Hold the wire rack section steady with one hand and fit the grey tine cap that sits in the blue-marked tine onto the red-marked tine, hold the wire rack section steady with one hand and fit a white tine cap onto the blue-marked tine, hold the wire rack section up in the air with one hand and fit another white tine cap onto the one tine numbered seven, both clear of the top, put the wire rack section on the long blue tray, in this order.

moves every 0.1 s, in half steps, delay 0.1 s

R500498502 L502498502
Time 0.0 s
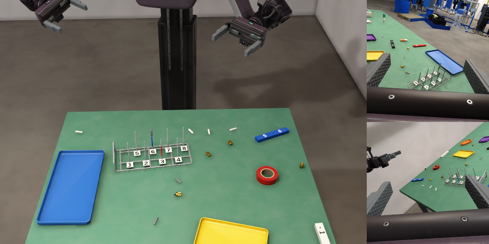C537 R405654594579507440441533426110e364677707 L531659556439507421421487560110e564701667

B502497503
B506490512
R500500502 L498500502 B513480524
B520470536
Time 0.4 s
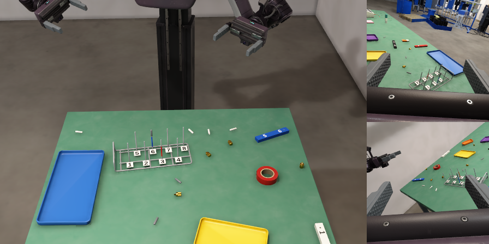C537 R405654592581507442443533425110e361677704 L533659557441507419419487558110e562701667

B525461545
B530455553
B533451559
B535449563
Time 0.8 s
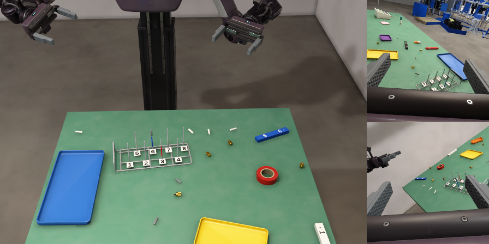C537 R402654572589507454454533417110e344677680 L533659556454507412412487545110e548701670

B536448563
B536449562
B533452559
B529457553
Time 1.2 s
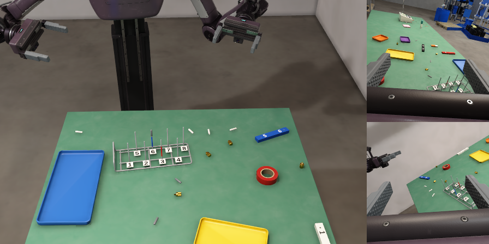C537 R403654547596507472471533410110e326677642 L535659556472507404405487527110e528701672

B525463545
B519471535
B513480524
B506489512
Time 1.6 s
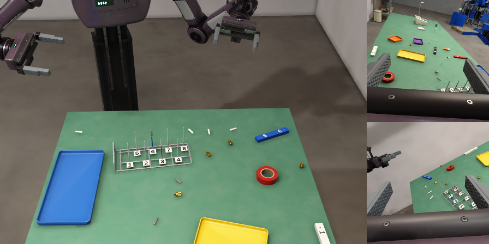C537 R406655530599507485483533407110e318677612 L536659557484507402402487515110e513701670

L502498506
hold
hold
hold
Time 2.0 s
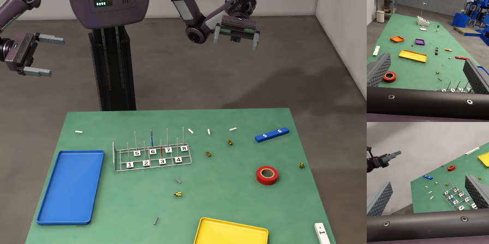C537 R407654530599507486484533407110e317677608 L536659558485507401402487514110e511701670

hold
hold
hold
hold
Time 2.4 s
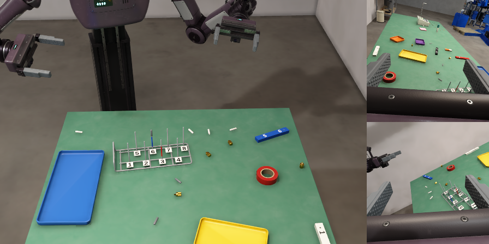C537 R407654529599507486484533407110e316677607 L536659557485507401402487514110e511701670

hold
R502500502500500500460 L498500502500500500460
R508506493504500506460 L490506499500500500460
R515516487509502511460 L479516494500500498460
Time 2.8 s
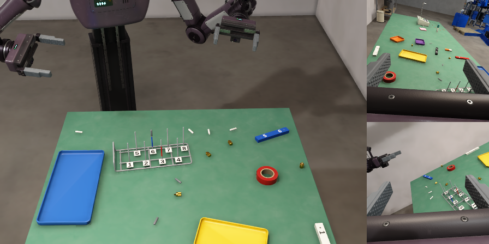C537 R407655529599508486484534407110e316677607 L536660557485507401402487514110e511701670

R528530478515502519460 L465530487502502498500
R540540469522504526460 L451540482502502498460
R543548463524508532460 L442546480502500496460
R544554465527510534460e516460423 L440548480502502496460e448514502
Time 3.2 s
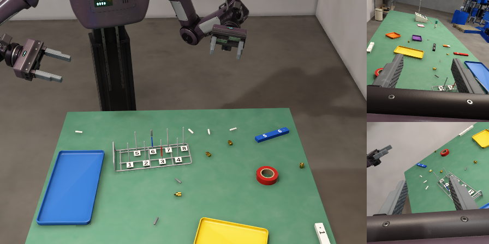C537 R415662523596526486476543413055e315670598 L527667553485509402402489514065e505703671

R544556467529510536471e542482415 L438548479504502496460
R546562469531514540500e563492407 L436552477504502496472
R550566472531516546500e573486406 L430558475502502496500
R551570478532520550500e577468406 L428562473502502496500
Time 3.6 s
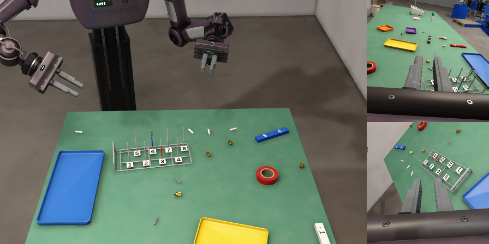C537 R424676515583555487455552427019e322664581 L513679548484512402402492516015e493706672

R545572485532524552500e580452412 L424562474504502494500
R542572493530526552500e586448421 L424562474504502494500
R536570501526528552500e593442429 L424560474504502496500e475496512
R533568510522530553500e596428439 L424560474504502496500e511496519
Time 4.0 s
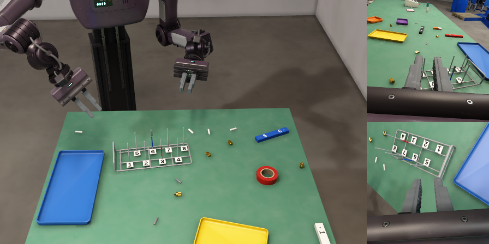C537 R434693512553584492425543450019e340656562 L496692541483514403402496517015e479706673

R529566516518530553500e600418448 L428560473504502496500e533498514
R522566520516530551500e609422462 L434558471502502496500e544500499
R516564523513528545500e611440476 L439552468502502496500e549502482
R510558521509522535500e593464489 L449540468502502496500e548502470
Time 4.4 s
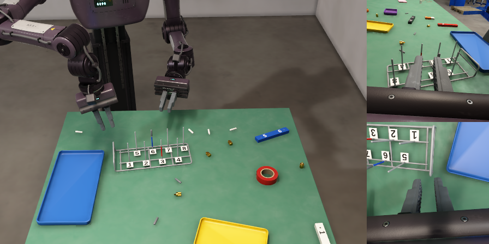C537 R440708515516599498405515474019e362639551 L480706534482517403402498518015e484706676

R503546518504516524500e570486497 L464528471e542502465
R501532512501508514500e542496499 L478516476e530500468
R498522506e522498500 L489506483e518500475
hold
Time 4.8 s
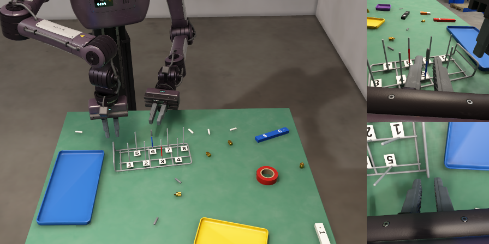C537 R441717517500600500401500484019e377634549 L473711527481518403402500519015e492706671

R498500504500500500500
hold
hold
R500500502
hold
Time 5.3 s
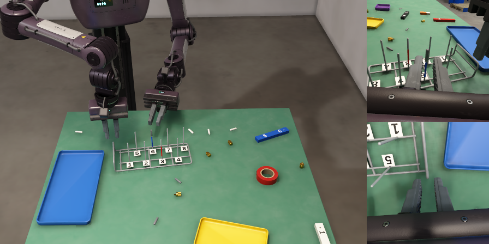C537 R441718517500600500401500484019e377634549 L473712526481518403402500519015e493706670

hold
hold
R500508502 L500498498
R498520502e508502499 L498498494500500498500e517500485
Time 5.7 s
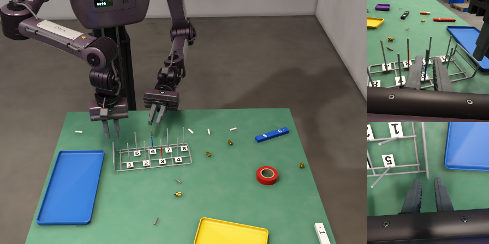C537 R441718517500600500401500484019e377634549 L473712526481518403402500519015e493706670

R498534502e510502501 L497500486e522498478
R500542500e514502501 L497504482e516498473
R500540502e514502501 L497502482e514500473
R500532502e512498501 L495502484502500500500e514500473
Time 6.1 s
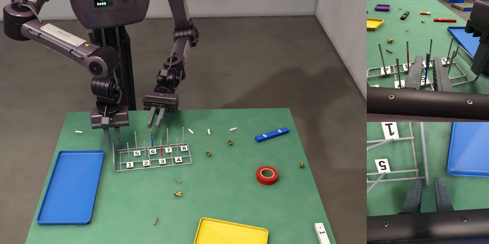C537 R441726517500600500401500484019e379635549 L473712523481518404402500519015e497706666

R500520502500500498500e512496501 L497500486e514498477
R498510502e510498501 L497500490e515496481
R498504502
hold
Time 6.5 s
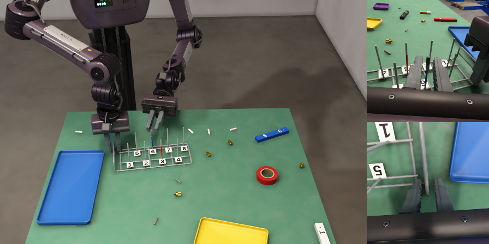C537 R441731517500600500401500484019e380634549 L472713520481519404402500519015e500705662

hold
R500498502500500500482 L500498502
hold
hold
R498500504
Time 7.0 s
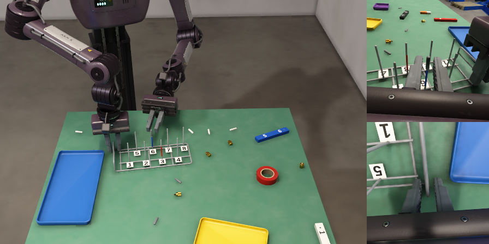C537 R441731517500600500401500484018e380634549 L472713520481519404402500519015e500705662

hold
hold
hold
R498502502500500502500
R498504502500500506500
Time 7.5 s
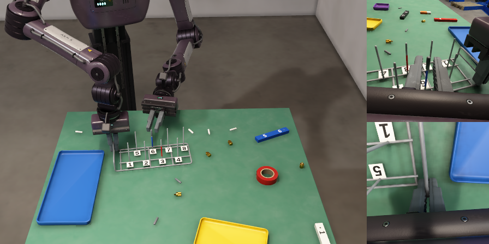C537 R441731517500600500401500484004e380634549 L472713520481519404402500519015e500705662

R498508502501500508500
R498510502501500508500
R496510502
hold
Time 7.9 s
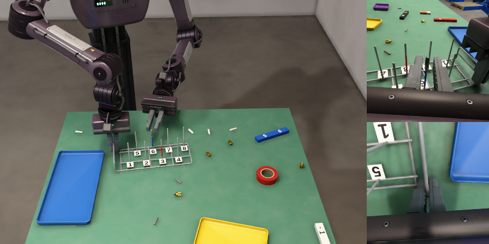C537 R441731517498600500401498485004e383634550 L472712520481519404402500519015e500705661

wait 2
L500500496
L499502492e513496487
L499502490e519496483
L499502488498500500500e515496483
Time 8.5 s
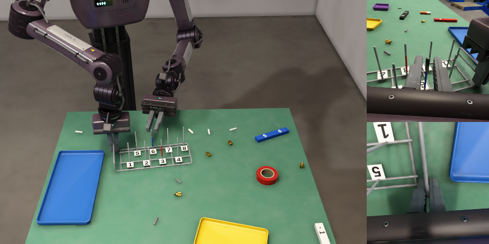C537 R441731517498600500401498485004e383634550 L472713519481519404402500519015e501705660

L497502490e513496483
L498502494e513494487
hold
L500498500
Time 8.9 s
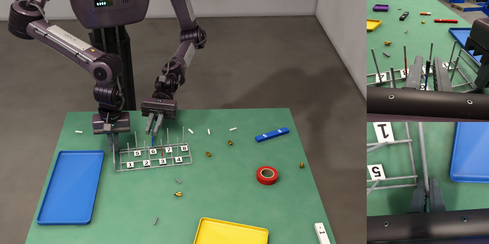C537 R441731517498600500401498485004e383634550 L472713517481518403402500519015e504704657

hold
L500498500500500500485
hold
hold
hold
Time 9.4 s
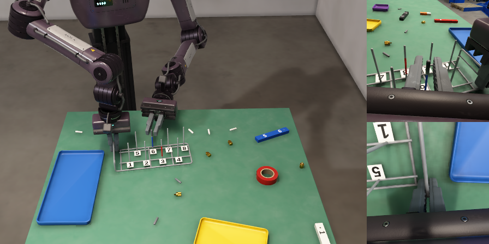C537 R441731517498600500401498485004e383634550 L472713516481518403402500519009e505704657

hold
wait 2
L500496500e512496493
L500492500e519494491
L500488500e520494493
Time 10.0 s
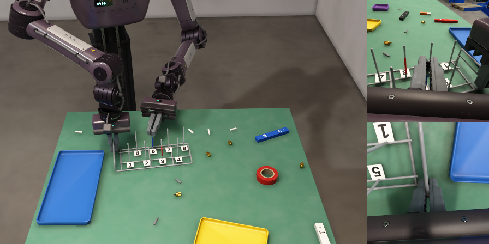C537 R441731517498600500401498485004e383634550 L471713516481519404402500519005e506703657

L500488502e514496493
L500488502e506496496
hold
hold
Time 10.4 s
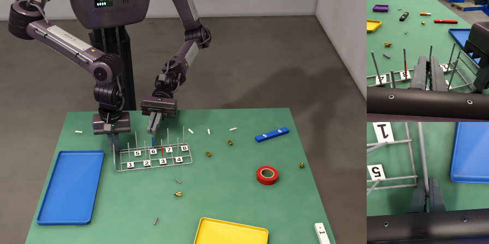C537 R442731517498600500401498485004e383634550 L472712516481519404402500519005e508702656

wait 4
L500502500
hold
hold
L500498502
L500494502
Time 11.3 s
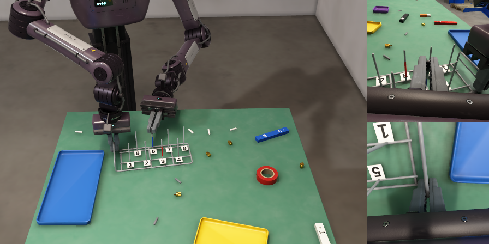C537 R442731517498600500401498485004e383634550 L472711516481518403402500519005e508702656

L500486502
L500478500
L502470498
L506464494500496500500
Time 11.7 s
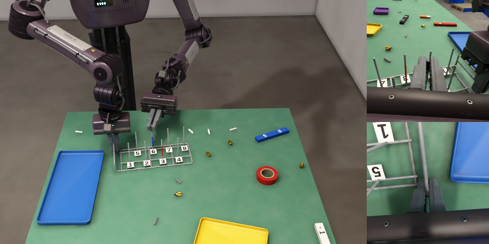C537 R442731517498600500401498485004e383634550 L472708516481519404402500519005e509702656

L516460477500488500500
L529466460502482500500e507494453
L535494455502480500500e518486445
R496508504500500504500 L533524459500480498500e505490456
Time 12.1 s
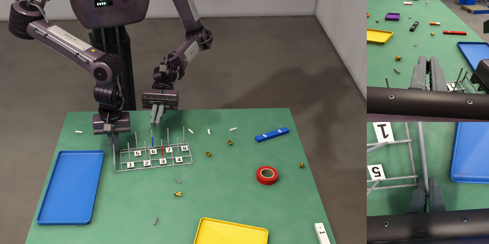C537 R442731517498600500401498485004e383634550 L476701510491519402400500509005e510701650

R496506504500500502500 L520530474498486498500e492498475
R496504504502500500500 L507518491
R496502504502500500500 L500508502
R496502504502500500500
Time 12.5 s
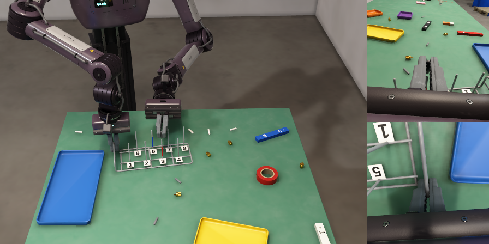C537 R442731517499600501401499485004e382634550 L480706505499519402400501501005e510700644

L498500502
hold
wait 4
L498496502
hold
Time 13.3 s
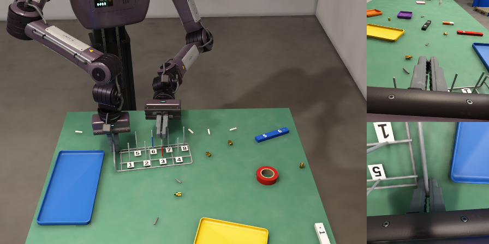C537 R442731517499600501401499485004e382634549 L480706505499519402400500501005e510700645

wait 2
L500500502
L500504502502500502500
L498508502
L498508502500500500500
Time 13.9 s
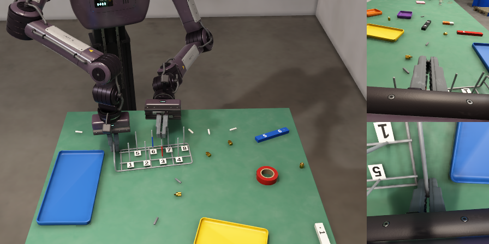C537 R442731517499600501401500485004e382634550 L480707505499519402400500501005e510700645

L498510502
L500510502
L500508502
L498506502
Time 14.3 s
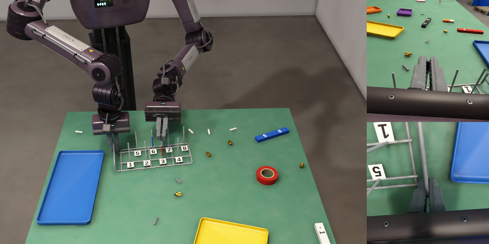C537 R442731517499600501401500485004e382634550 L480709505499519402400500501005e510700645

hold
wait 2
L500500502500500500510
L500500502500500500506
hold
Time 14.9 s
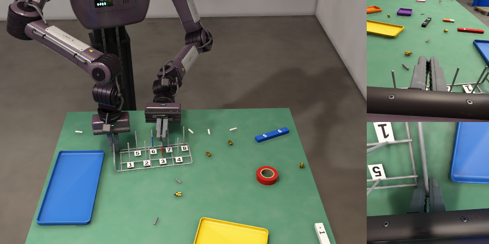C537 R442731517499600501401500485004e382634550 L480710505499519402400500501005e509701645

hold
hold
hold
L498494502
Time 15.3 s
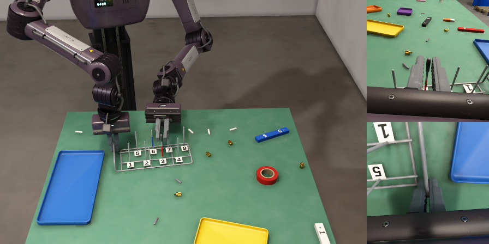C537 R442731517499600501401500485004e382634550 L480710505499519402400500501011e509701645

L498484500498500500500
L498474500496500500500
L500468500494500500500
L502470500494500500500
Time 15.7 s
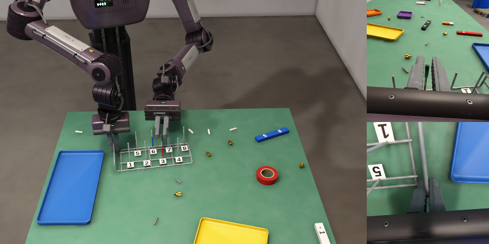C537 R442731517499600501401500485004e382634550 L480706505499517402400500501011e510700645

L506480500494500500500
L512492501494500498500
L512500503494500498500
L508504503494500500500
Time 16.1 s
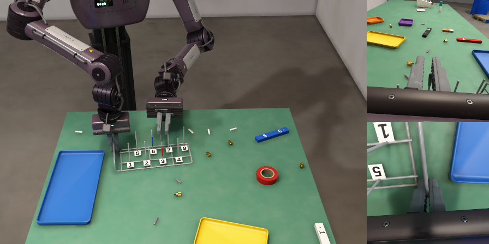C537 R442731517499600501401500485004e382634550 L482703505499513401400500501011e511700645

L502506502
L500508502
L498512502
L498516502
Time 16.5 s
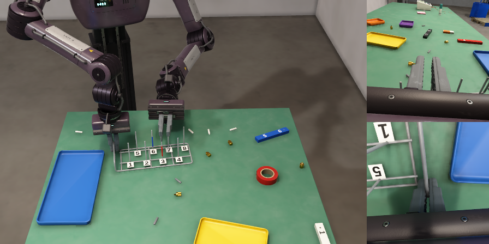C537 R442731517499600501401500485004e382634550 L483705505499511401400500501011e511700645

L498520502
L500520502
L500518502
L498520502
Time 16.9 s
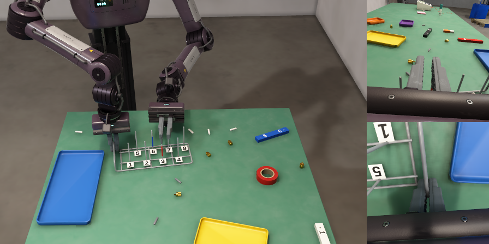C537 R442731517499600501401500485004e382634550 L483707505499510400400499501011e510700645

hold
hold
hold
L498500502
L500494504504500498500
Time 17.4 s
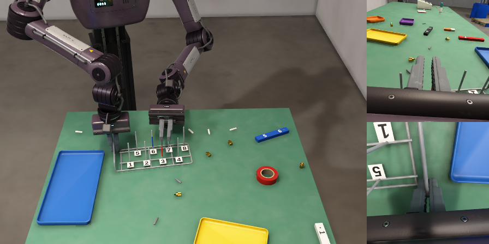C537 R442731517499600501401500485004e382634550 L483709505499510401400499501011e510700645

L511486511511502491500
R496502502500500500500 L525482518519504485509
L540482525530508476500
L549486534540510469500
